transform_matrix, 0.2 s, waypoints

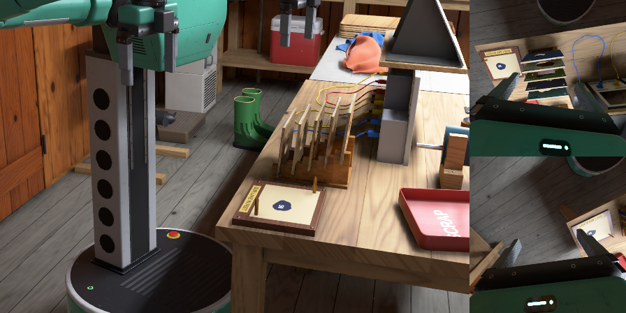R 437 -543 322, 0 0 -100, 0 100 0, 110. L 497 -79 325, 0 0 -100, 0 100 0, 110. Base. Camera 1174 -1429 612, -49 79 -37, 84 54 4
right matrix: -1.000 0.001 -0.004 0.437 0.001 1.000 0.004 -0.543 0.004 0.004 -1.000 0.322; gripper: 0.110
left matrix: -1.000 0.000 -0.004 0.497 0.000 1.000 0.004 -0.079 0.004 0.004 -1.000 0.325; gripper: 0.110
base: 0.000 0.000 0.000

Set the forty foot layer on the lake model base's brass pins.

right matrix: -1.000 0.000 -0.002 0.436 0.000 1.000 0.004 -0.541 0.002 0.004 -1.000 0.324
left matrix: -1.000 0.000 -0.003 0.495 0.000 1.000 0.004 -0.077 0.003 0.004 -1.000 0.327
base: 0.011 -0.043 -0.067
